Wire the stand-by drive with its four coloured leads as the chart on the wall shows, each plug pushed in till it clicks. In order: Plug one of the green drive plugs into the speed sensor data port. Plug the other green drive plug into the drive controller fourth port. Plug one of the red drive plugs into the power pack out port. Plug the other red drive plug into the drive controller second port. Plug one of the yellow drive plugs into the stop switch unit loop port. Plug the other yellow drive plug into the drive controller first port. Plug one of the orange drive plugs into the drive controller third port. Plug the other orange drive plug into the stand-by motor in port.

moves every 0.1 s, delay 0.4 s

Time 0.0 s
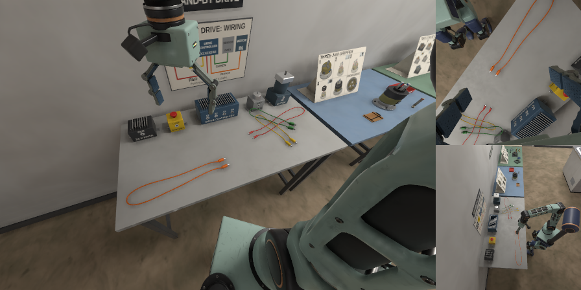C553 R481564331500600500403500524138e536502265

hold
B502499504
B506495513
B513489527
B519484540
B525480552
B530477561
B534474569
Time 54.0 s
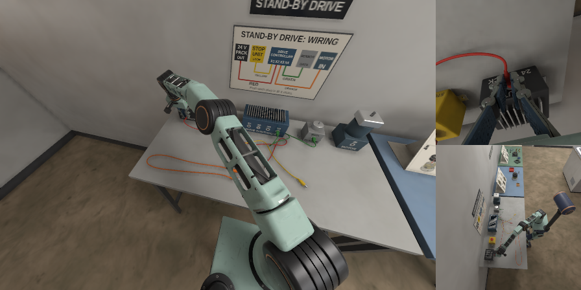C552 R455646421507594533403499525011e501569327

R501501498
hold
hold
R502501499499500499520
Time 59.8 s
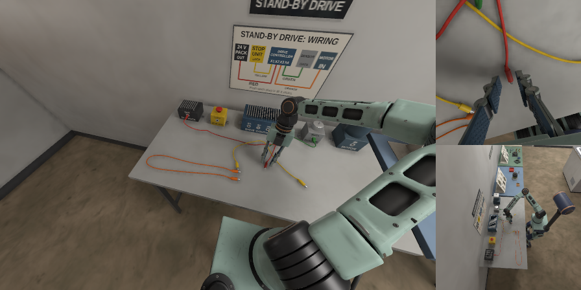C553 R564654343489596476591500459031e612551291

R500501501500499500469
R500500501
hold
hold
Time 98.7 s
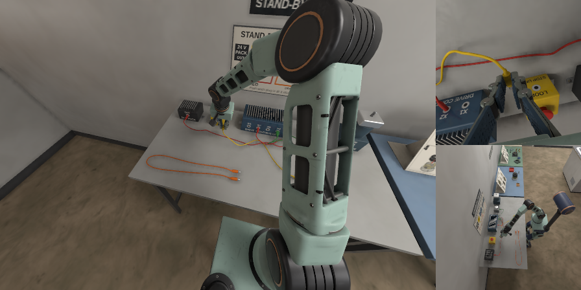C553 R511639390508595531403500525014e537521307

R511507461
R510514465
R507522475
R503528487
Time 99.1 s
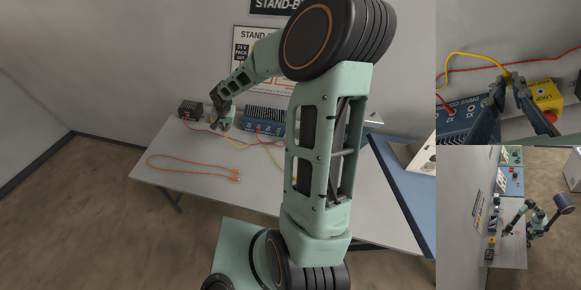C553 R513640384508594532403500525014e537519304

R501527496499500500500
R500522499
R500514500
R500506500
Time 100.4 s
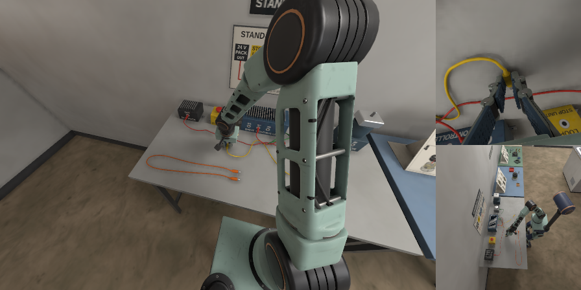C553 R517656371508595531403500525016e532519303

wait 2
R499500500501497500500
R498501499501495500500
R497501499501493500500
R496502499501492500500
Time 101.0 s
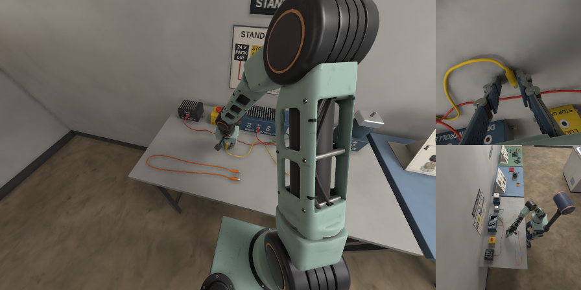C553 R517656371508595531403500525032e532519303

R497502499501493500500
R497503500500495500500
hold
hold
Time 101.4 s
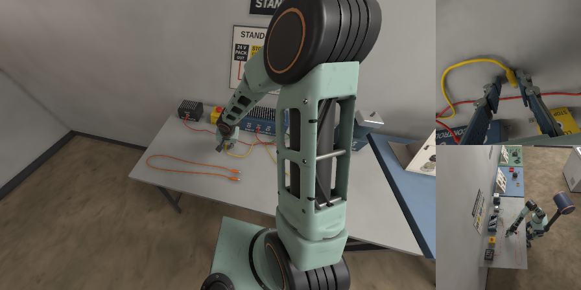C552 R516656371506594533401500517032e531518303

R498501500500499501490
R498500500500499501490
R499500500500500501469
hold
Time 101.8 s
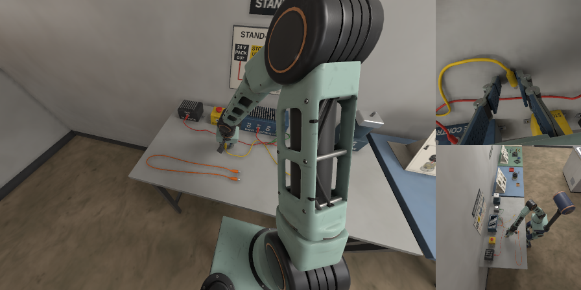C552 R515656371505594534401501511032e532518303

hold
hold
hold
R500487501
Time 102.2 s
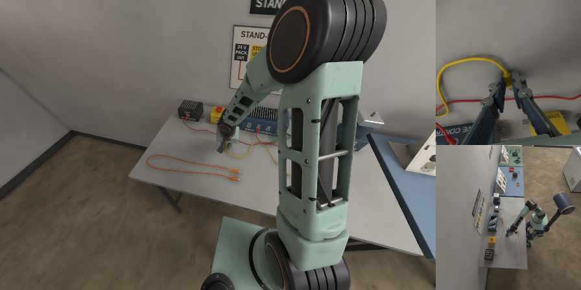C553 R515656371503594534401500510014e532518302

R500474503
R499465510500502500500
R497465521499505500500
R493476535499507500500e510507512
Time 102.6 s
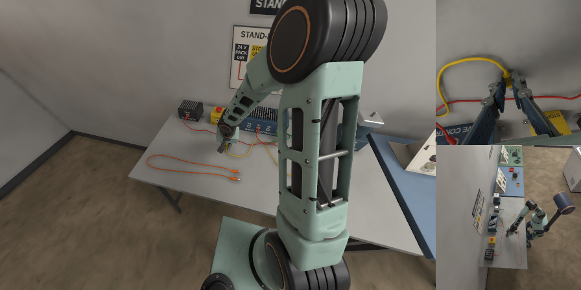C553 R515656370503594534401500510014e533518302

R492489544499508500500e503517525
R494498539499507500500
R495499527500505500500
R497499513501503500500
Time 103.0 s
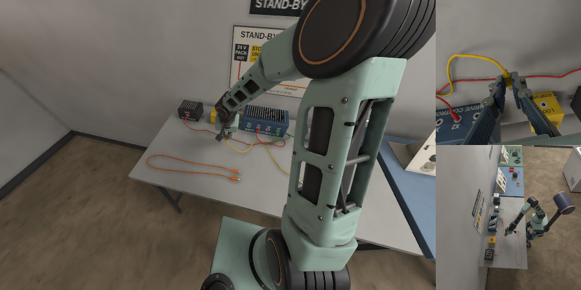C552 R514641377505594533401500515014e539514298

R499500504
hold
hold
R489502506
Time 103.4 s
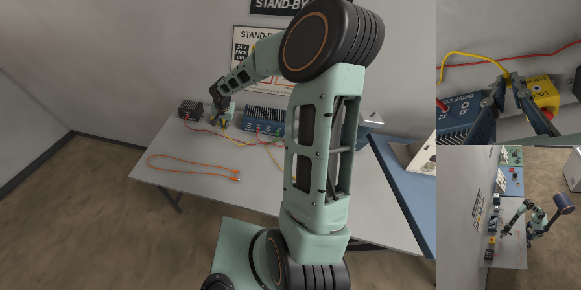C553 R511640391508595531403500524014e539521307

R479505513
R474512518
R477516520
R485515518
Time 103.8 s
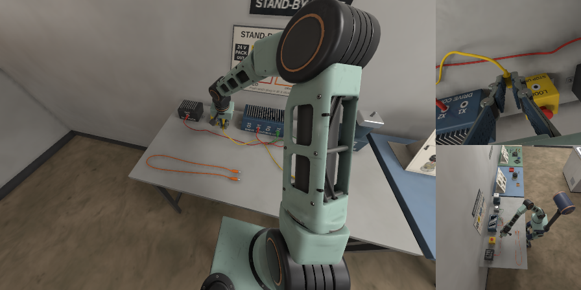C552 R511640392508595531403500524014e538522308

R494511515
R500505512
R502502510
R502500510
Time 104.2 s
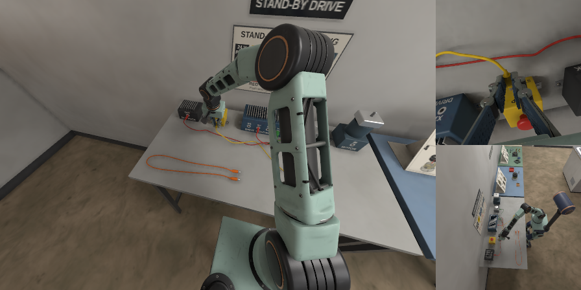C553 R501645399508595531403501525014e533529315

R502500509501500500500
R503499508502500500500
R504499512
R505498515503501500500
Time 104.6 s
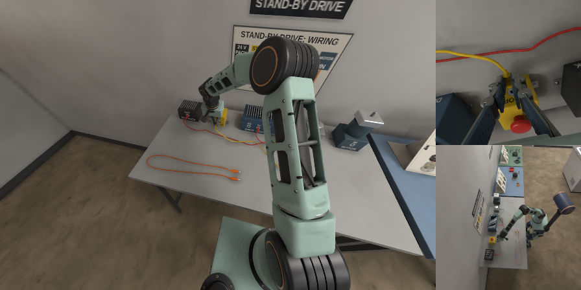C553 R500647405508595531403500524014e532534319

R506498519504501500500
R507498522505500500500
R507498524
R507499523
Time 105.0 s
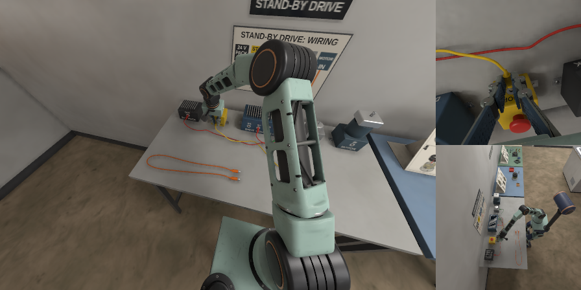C552 R501647406508595530403500524014e532535321

hold
hold
hold
R505501516505500500500
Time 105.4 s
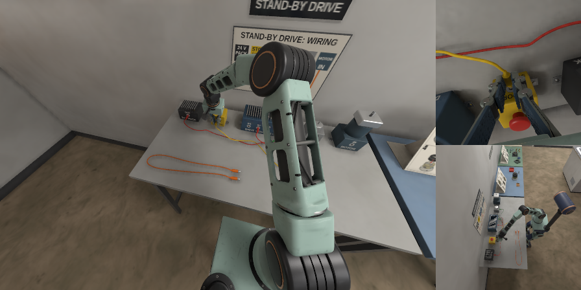C552 R501646408508595529403500525014e532536323

R503501510503500500500
R502502504
R500502498
R499502492
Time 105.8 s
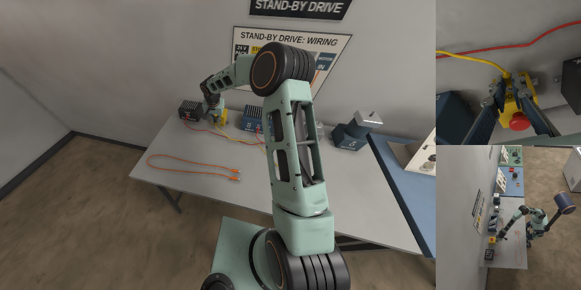C552 R501646408508595529403500525014e533537323

R499501486500500499500
R503496485
R510492486
R520488486e517485488
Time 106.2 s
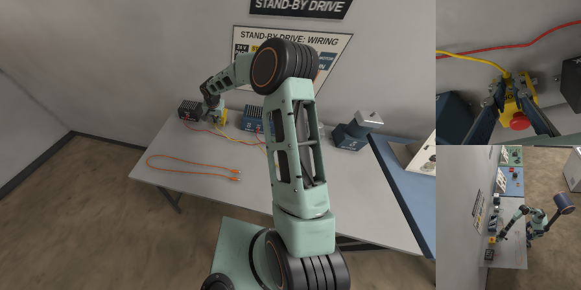C553 R501647406508594532403499525014e532534320

R526485486e520483485
R523486489
R515490492
R507496496
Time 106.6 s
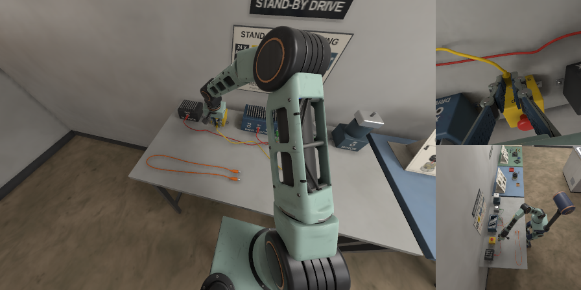C553 R503645399508594532403500525014e532530316

hold
hold
hold
R502501489502500500500
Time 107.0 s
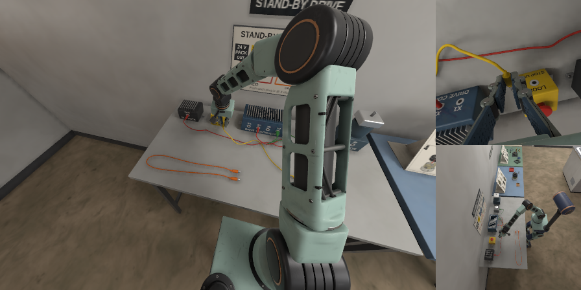C553 R512639395508594532403500525014e539523310

R504502476505499499500
R506502462508499497500
R508505455510500497500
R508512459509501497500
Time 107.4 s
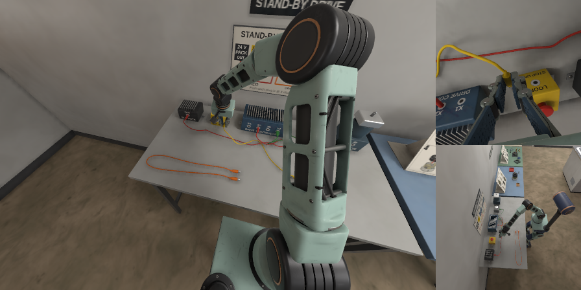C553 R512640395508594532403500525014e539523309

R506518465507501498500e468494481
R503525478e471505497
R501530490501500499500e474513510
R501527498e483514515
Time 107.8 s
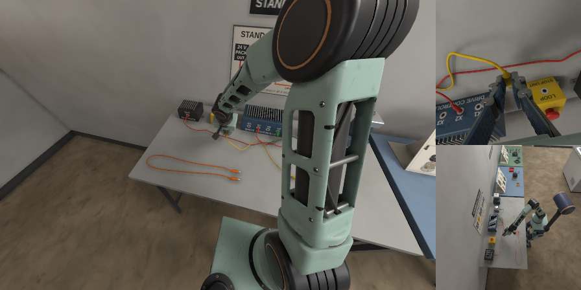C552 R515642379510589544403499524014e532514297

R501518500e492510512
R501509500
hold
hold
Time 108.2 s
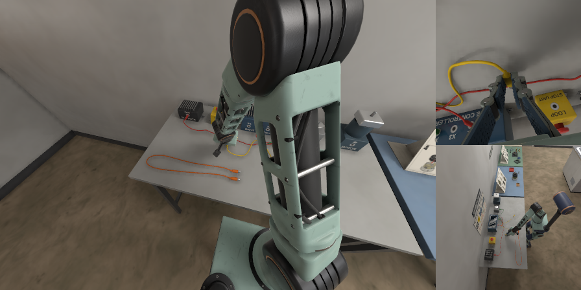C553 R516653371512586549403500524014e519515294

R499500500500500500517
hold
hold
hold
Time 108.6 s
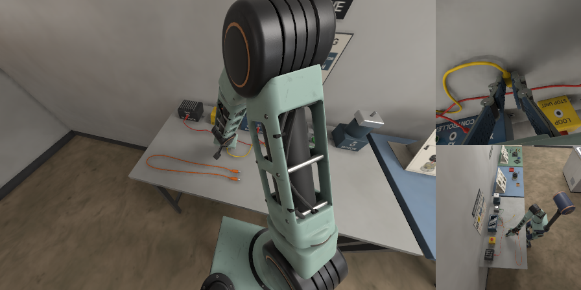C552 R517656371512586549403500524014e517518297

hold
hold
hold
R501501500497498501500
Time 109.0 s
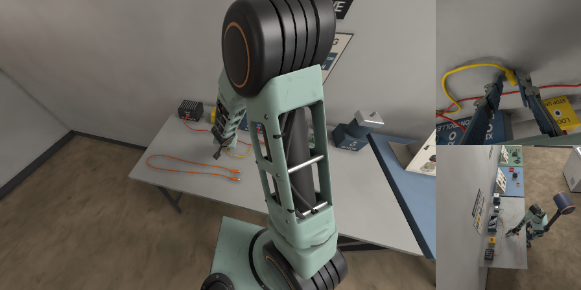C552 R516656371512586549403500524030e517518297

R500501501494495501500
R498501501493493501500
R496502502493492501500e530499512
R497501502493493502500e537501514
R497501502493494502500
R497501502495494502500
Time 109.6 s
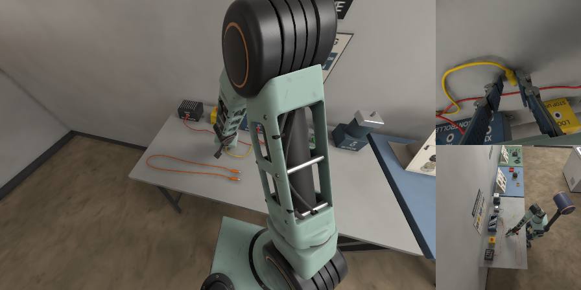C552 R516656371510588546402500521030e517518297

hold
hold
R499500500500500500469
R500500500500500500500
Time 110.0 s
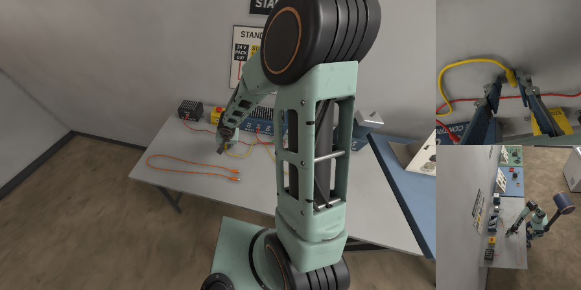C552 R515656371505593536401501511031e532518302

hold
R500500500
hold
hold
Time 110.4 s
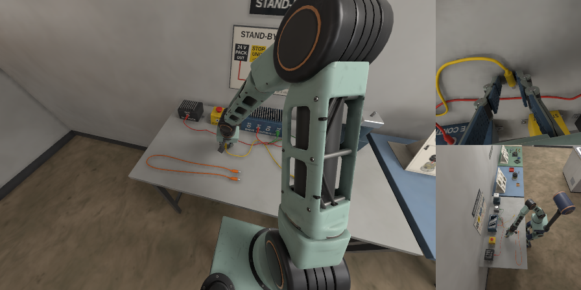C553 R515656371503594534400500508030e535518303

hold
hold
R500500500500500500510
R500500500500500500507
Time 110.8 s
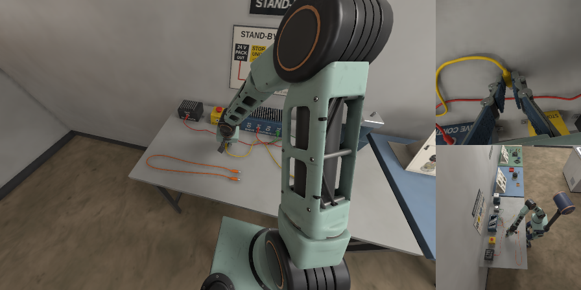C553 R515656371503594534400500508014e535518303

hold
hold
hold
hold
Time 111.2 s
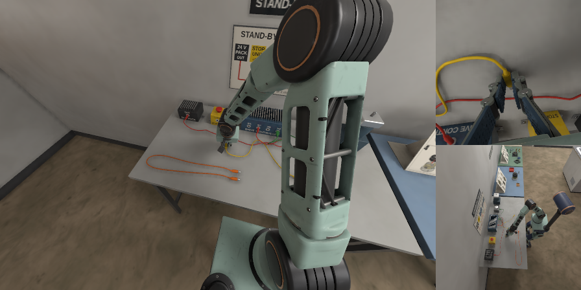C553 R515656371503594534400500508016e535518303

hold
R500500498
R500500496
hold
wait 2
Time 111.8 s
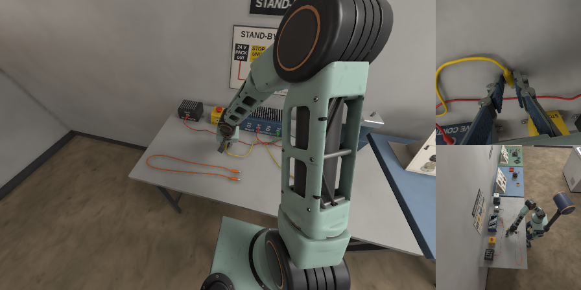C553 R515656371503594534400500508021e535518303

R500500500500500500479
hold
hold
hold
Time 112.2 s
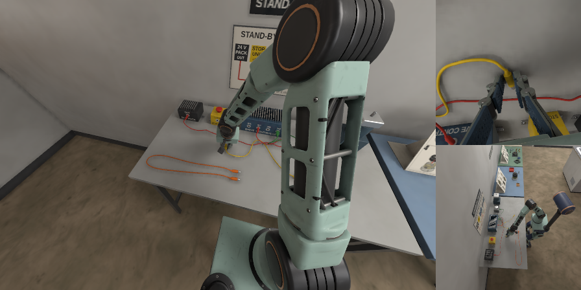C553 R515656370503594534400500508021e535518303

hold
hold
hold
hold
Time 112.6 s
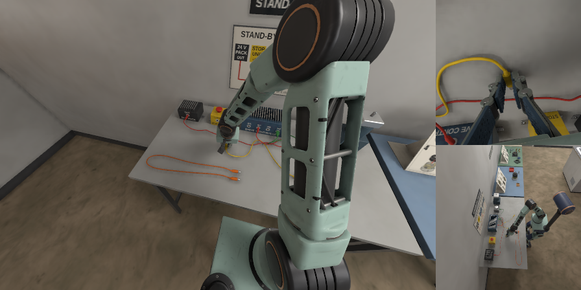C553 R515656370503594534400500508014e535518303

R500488501
R500475502
R498465509500502500500
R496464520500505500500
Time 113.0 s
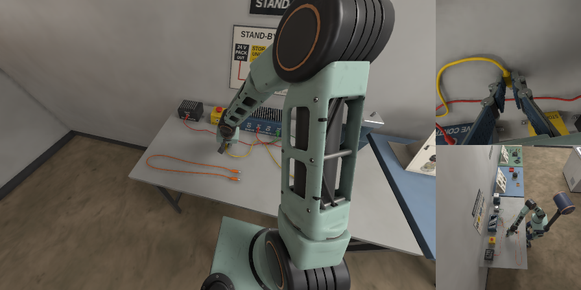C553 R515656370503594534400500508014e535518303

R493475534500508500500
R492488542500510500500
R493497537500508500500
R495499527501506500500
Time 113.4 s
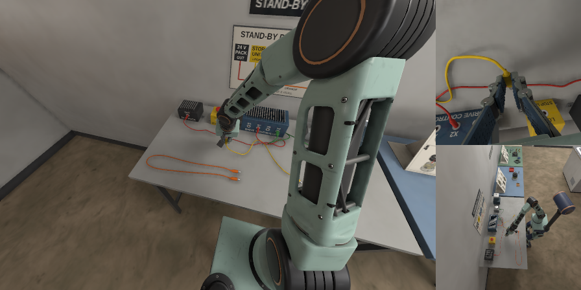C552 R514645373504594534401500510014e539515298

R498499513
hold
hold
R500500500
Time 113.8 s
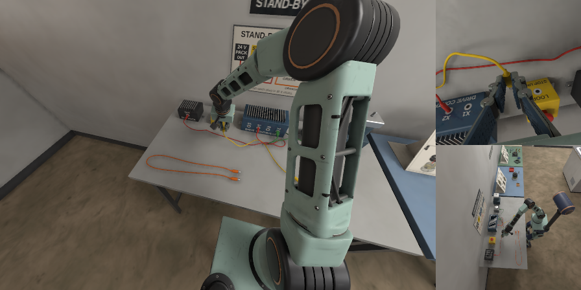C553 R511640388508594532403500523014e539519304

R498501501
R492501505
R484503511
R478507517
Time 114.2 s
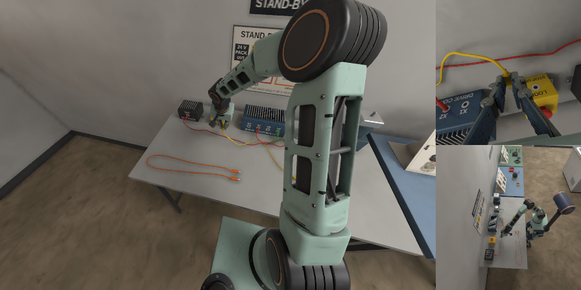C553 R511639390508594534403500524014e538520306

R477512520
R483514520
R492514518
R497509514
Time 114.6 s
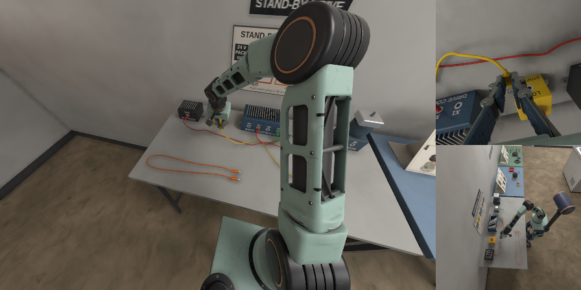C552 R506640393508594533403500524014e537522309

R500504510
R502501508
R503500508
R502500508
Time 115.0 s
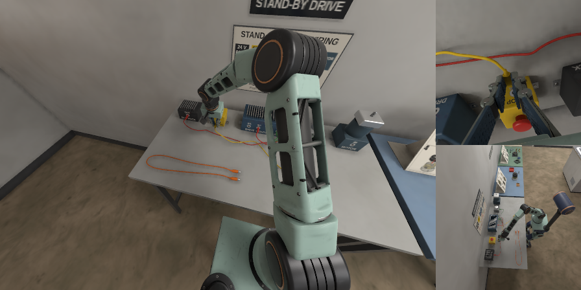C553 R500646402509594533403500524014e532531316

R502500507
hold
hold
hold
